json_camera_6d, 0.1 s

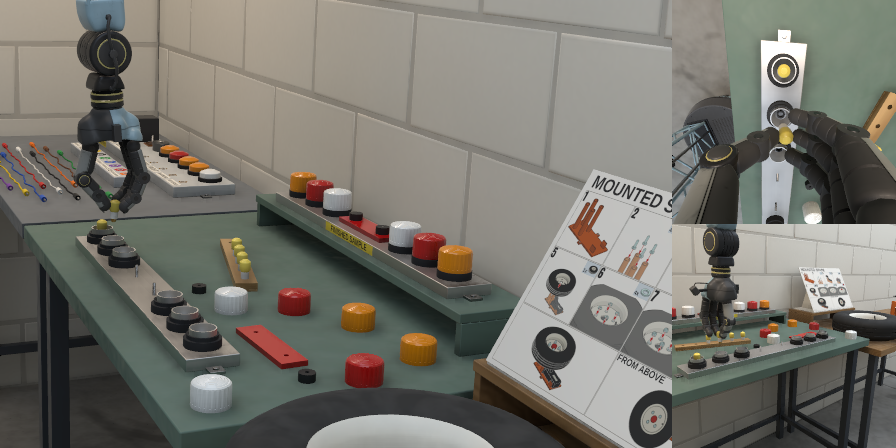R -420 -47 2090, 1 97 26, 90 -12 42, 15, tips 0 -17 175, 30 14 176, 0 20 179, -30 13 176. Camera 1448, 5 -97 -24
{"arm": {"position": [-0.420, -0.047, 2.090], "rotation": [-0.432, -0.233, 0.871, 0.902, -0.119, 0.416], "gripper": 0.015, "thumb": [0.000, -0.017, 0.175], "index": [0.030, 0.014, 0.176], "middle": [0.000, 0.020, 0.179], "ring": [-0.030, 0.013, 0.176]}}

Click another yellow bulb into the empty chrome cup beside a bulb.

{"arm": {"position": [-0.423, -0.037, 2.091], "rotation": [-0.431, -0.234, 0.871, 0.902, -0.115, 0.416], "gripper": 0.000, "thumb": [0.000, -0.011, 0.172], "index": [0.030, 0.014, 0.176], "middle": [0.000, 0.009, 0.175], "ring": [-0.030, 0.013, 0.176]}}
